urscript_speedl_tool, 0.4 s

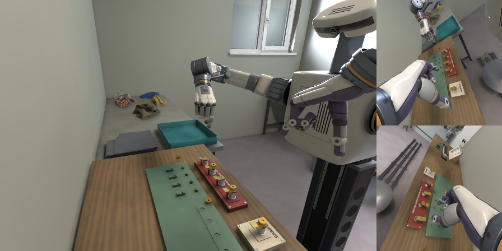R 77 246 699, -1 100 0, 11 0 -99, 18, tips 15 24 125, 15 70 126, 7 44 74, -10 40 66, -22 39 59. L 251 164 366, 0 100 0, 54 0 -84, 67, tips 15 8 124, 18 -103 125, 5 -45 83, -10 -40 66, -21 -39 59. Base. Camera 457, 0 35 94, 100 0 0

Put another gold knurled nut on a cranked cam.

speedl(in_tool([0.000, 0.000, 0.000, 0.00, 0.00, 0.00]), a=5) # right
rq_move(206) # right
set_thumb([0.000, 0.000, 0.000]) # right
set_index([0.000, 0.000, 0.000]) # right
set_middle([0.000, 0.000, 0.000]) # right
set_ring([0.000, 0.000, 0.000]) # right
set_little([0.000, 0.000, 0.000]) # right
speedl(in_tool([-0.002, -0.003, 0.003, 0.00, 0.00, 0.00]), a=5) # left
rq_move(72) # left
set_thumb([0.000, -0.014, 0.002]) # left
set_index([-0.003, 0.014, 0.002]) # left
set_middle([0.002, 0.002, -0.009]) # left
set_ring([0.000, 0.000, 0.000]) # left
set_little([0.000, 0.000, 0.000]) # left
set_base([0.000, 0.000, 0.000])
